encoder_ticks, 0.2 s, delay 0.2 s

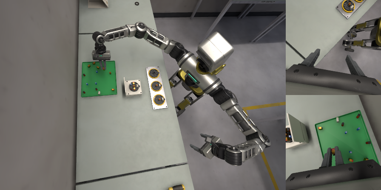R joints 114 61 -108 56 -60 86 -60, 532 -451 121, 25 35 -90, 81 -58 0, 11. L joints 122 74 -96 100 -55 99 -55, 379 306 177, 0 -42 -91, -100 -1 0, 84. Torso joints 297. Base. Camera 700 60 953, -29 -21 -93, -77 63 10
3349,2742,816,2686,1362,3028,1368,11,3436,2890,953,3190,1428,3176,1422,84,297,0,0,2048

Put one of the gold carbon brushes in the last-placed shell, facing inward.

3372,2691,850,2754,1424,3205,1089,0,3436,2890,953,3191,1427,3174,1421,84,298,0,0,2048
